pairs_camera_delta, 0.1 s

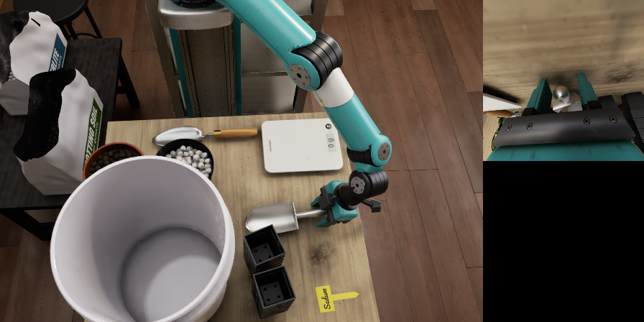R 210 138 1082, -41 48 78, 17 88 -45, 46. Camera 1048, -1 -46 -89

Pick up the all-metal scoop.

position x=-1 y=+1 z=+3 rotation rx=-0.1 ry=+0.0 rz=+0.0
